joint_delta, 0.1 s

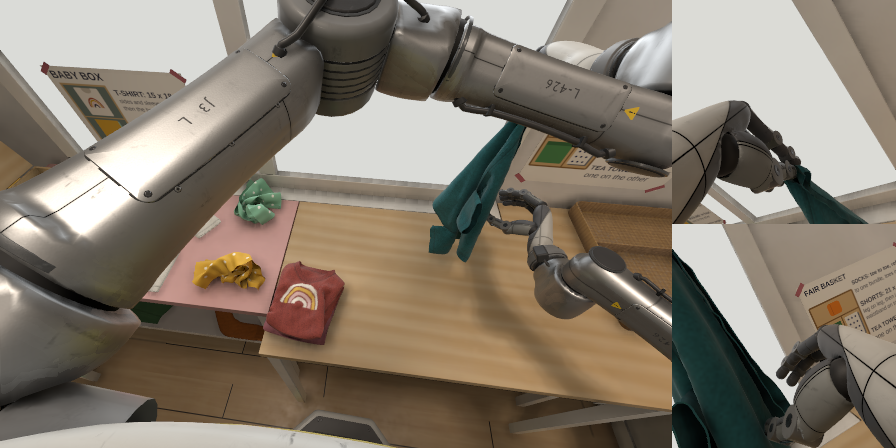R joints 11 59 -30 116 151 32 -32, 642 -293 1089, 69 64 -34, 72 -61 33, 47, tips 13 19 134, 25 82 135, 7 82 135, -11 83 131. L joints 108 0 -83 77 50 -104 113, 639 -246 1332, 36 12 -93, -88 -28 -38, 0, tips 19 -52 133, 28 -60 137, 3 -49 133, -11 -49 131. Torso joints 913. Base. Head 9 52. Camera 131 7 1605, 61 9 -79, 15 -99 0

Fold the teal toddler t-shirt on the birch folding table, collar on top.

R518484487484500503491501t500500500i500500500m500500500r500500500 Lt505462476i490532485m503508495r500498501 B500500500
